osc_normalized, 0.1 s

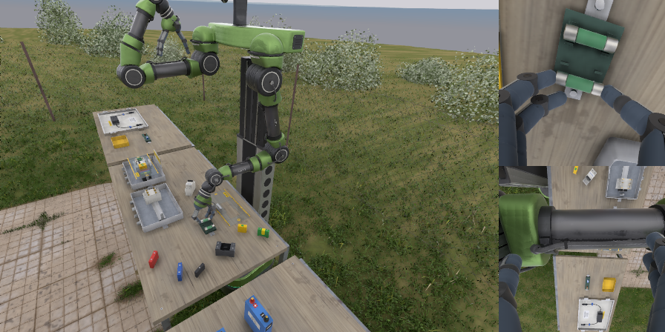R 241 -240 1634, 0 0 -100, 100 0 0, 126, tips 0 -75 146, 12 74 147, -12 74 147. L 376 160 919, 0 0 -100, 100 4 0, 40, tips 0 28 144, 12 -34 147, -12 -23 145. Base. Camera 814 943 1800, -58 -62 -54, -75 66 4

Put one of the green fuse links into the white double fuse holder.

[0.000, 0.000, 0.000, 0.000, 0.000, 0.000, -1.00, 0.000, 0.000, 0.000, 0.000, 0.000, 0.000, 0.000, 0.000, 0.000, 0.044, -0.132, 0.065, 0.011, 0.004, -0.038, 0.60, 0.000, 0.000, 0.000, 0.000, 0.000, 0.000, 0.000, 0.000, 0.000, 0.000, 0.000, 0.000]
